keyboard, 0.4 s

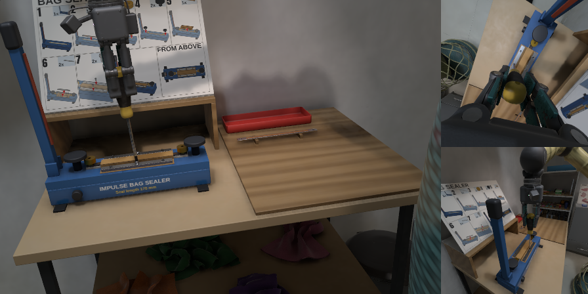R -209 194 789, 1 100 1, -32 0 95, 31. Base. Camera 435, -3 40 92, 100 7 0

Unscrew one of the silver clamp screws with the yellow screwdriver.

> d1 s1 q48 x31
